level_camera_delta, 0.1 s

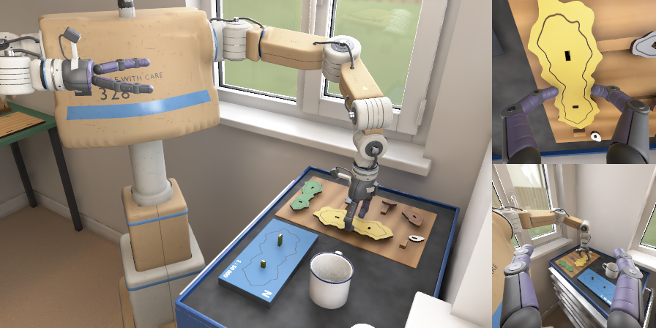R -204 220 763, 97 7 25, 24 8 -97, 126, tips 0 -74 146, 0 74 147. L 285 629 809, 0 100 0, 61 0 80, 48, tips 0 34 134, 0 -31 134. Base. Camera 649, 0 49 87, 100 0 0

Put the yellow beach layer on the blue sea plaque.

R500500500 L500497500500500500484t500497499i500504497 B500500500
